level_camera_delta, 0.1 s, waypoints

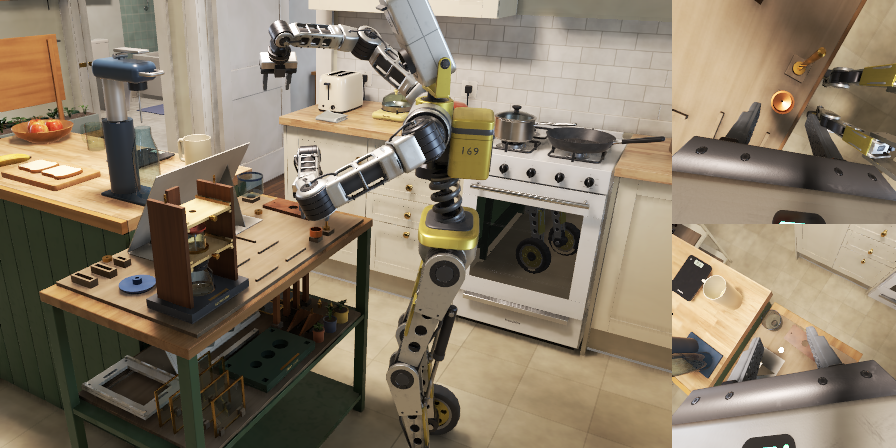R -189 354 1999, -14 82 55, 97 0 24, 60. L -55 702 1752, 8 97 24, 97 -1 -26, 63. Base. Camera 804, 0 38 92, 100 -1 0

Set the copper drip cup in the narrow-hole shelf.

R499500499 L499509501500500500500 B500500500
